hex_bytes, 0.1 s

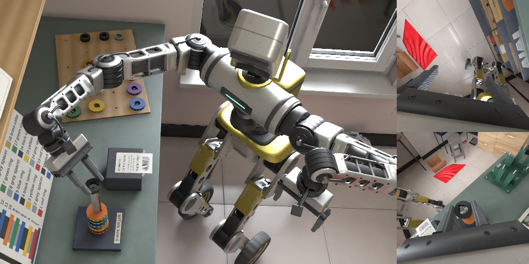R -172 1061 643, 60 71 -37, -53 0 -85, 38. L 346 1038 578, 0 100 0, -72 0 69, 110. Base. Camera 1323, 7 78 62, 100 -9 0

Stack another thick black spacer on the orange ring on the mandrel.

7B3801845800800800BDB800800800800800800000800800800
